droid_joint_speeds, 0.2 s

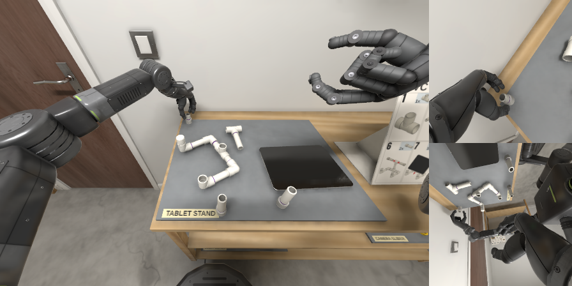R joints 83 48 -10 111 117 -96 -144, 421 -182 340, 60 80 2, -43 35 -83, 40, tips 15 20 124, 24 74 125, 7 75 125, -10 40 66, -21 40 59. L joints 103 25 -85 61 82 -60 13, 707 117 59, 0 0 -100, -90 43 0, 40, tips 15 -20 124, 24 -75 126, 6 -74 125, -10 -40 66, -21 -39 60. Torso joints 177. Base. Head 0 35. Camera 168 -1 411, 71 0 -71, 0 -100 0

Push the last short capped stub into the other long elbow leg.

[0.00, 0.00, 0.00, 0.00, 0.00, 0.00, 0.00, 0.59, 0.000, 0.000, 0.000, 0.000, 0.000, 0.000, 0.000, 0.000, 0.000, 0.000, 0.000, 0.000, 0.000, 0.000, 0.000, -0.04, 0.01, 0.00, 0.01, -0.03, 0.04, 0.01, 0.59, 0.000, 0.000, 0.000, 0.000, 0.000, 0.000, 0.000, 0.000, 0.000, 0.000, 0.000, 0.000, 0.000, 0.000, 0.000, 0.000, 0.000, 0.000, 0.00, 0.00, 0.00]
